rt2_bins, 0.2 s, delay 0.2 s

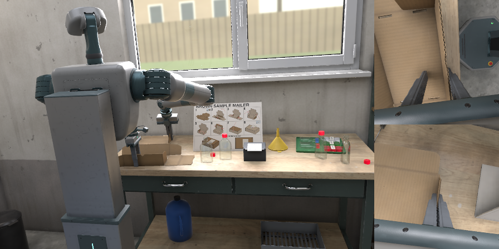R 733 -84 77, 30 1 -95, 5 -100 0, 2. L 473 51 15, 0 -5 -100, -100 -6 0, 49. Base. Camera -1142 -631 690, 94 22 -26, 20 -98 -8

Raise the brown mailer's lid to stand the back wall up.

0 113 128 138 129 102 130 255 128 128 128 128 128 128 158 128 128 128
